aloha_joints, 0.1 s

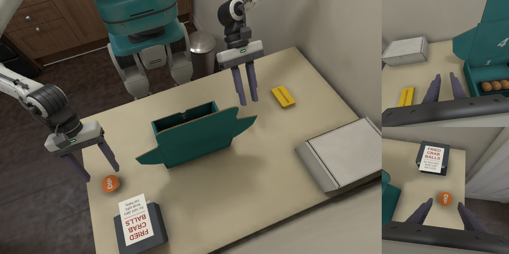R joints 55 52 -66 101 50 -71 47, 567 -280 878, 45 0 -89, 0 -100 0, 81. L joints 55 59 -75 127 23 -72 75, 518 233 926, 71 1 -71, 2 -100 0, 30. Torso joints 402. Camera 806 -36 1471, -43 10 -90, 33 94 -5
[0.952, 1.025, -1.311, 2.213, 0.405, -1.265, 1.307, 0.23, 0.963, 0.912, -1.144, 1.761, 0.867, -1.238, 0.824, 0.63, 0.402]

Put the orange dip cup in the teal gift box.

[0.952, 1.024, -1.311, 2.212, 0.405, -1.265, 1.307, 0.23, 0.955, 0.896, -1.150, 1.733, 0.856, -1.221, 0.814, 0.63, 0.402]
